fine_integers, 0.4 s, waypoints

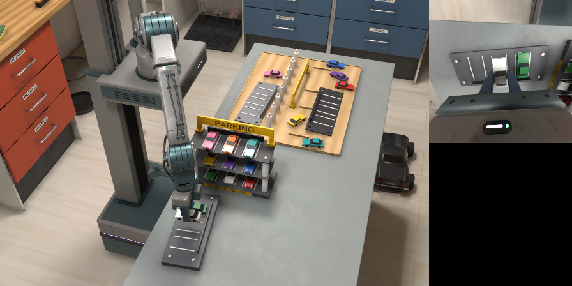R 377 -544 898, 0 1 -100, -11 99 1, 28. Base. Camera 801 -1412 2041, -26 69 -67, 95 32 -4
37710,-54378,89839,1749,-31352,-108,2790,0,0,0

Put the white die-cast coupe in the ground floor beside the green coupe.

37801,-54511,88291,1698,-31385,55,1822,0,-2,1
